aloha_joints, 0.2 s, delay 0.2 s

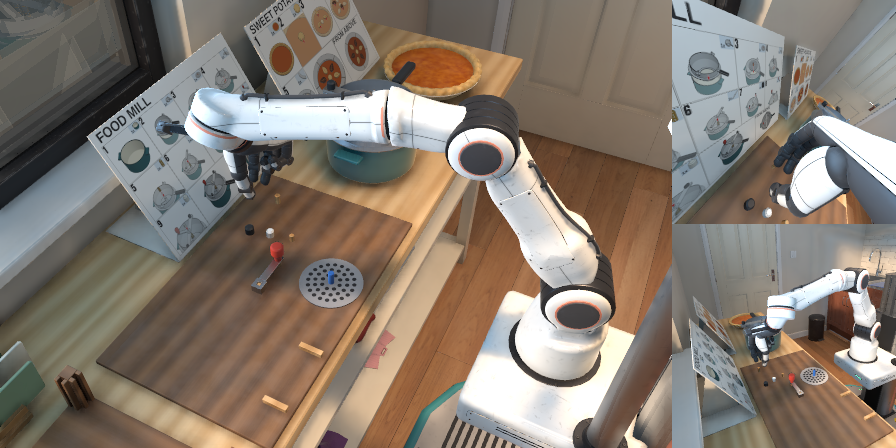R joints -16 28 70 -71 106 67, 694 40 120, 0 -2 -100, 17 -99 2, 26, tips 21 43 177, 34 90 179, 9 90 178, -14 57 94, -30 55 85. Torso joints 368. Camera 67 851 999, 34 -63 -70, -88 -47 -1
[-0.284, 0.490, 1.229, -1.242, 1.843, 1.173, 0.19, 0.021, 0.043, 0.177, 0.034, 0.090, 0.179, 0.009, 0.090, 0.178, -0.014, 0.057, 0.094, -0.030, 0.055, 0.085, 0.368]

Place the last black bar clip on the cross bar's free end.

[-0.341, 0.536, 1.282, -1.194, 1.766, 1.308, 0.19, 0.022, 0.043, 0.177, 0.034, 0.091, 0.178, 0.009, 0.090, 0.178, -0.014, 0.057, 0.094, -0.030, 0.055, 0.085, 0.368]
